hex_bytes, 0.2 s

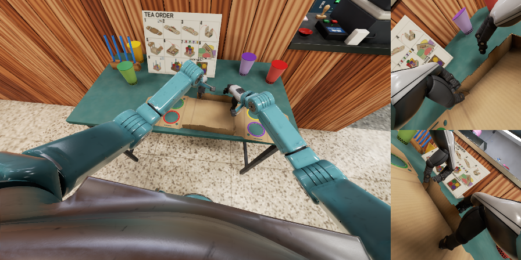R 172 500 473, -9 94 32, -26 -33 91, 84, tips 15 -3 124, 21 96 125, 4 96 125. L 31 494 512, 0 100 1, -28 1 -96, 4, tips 15 -33 124, 22 -53 126, 4 -52 125. Base. Camera 533, 0 86 51, 100 0 0

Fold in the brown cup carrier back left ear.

80080080080080080023A8008008008008008008008008007FE82A755800800800E9F7FF81C8028037E17FC7FE7DD7FA800800800
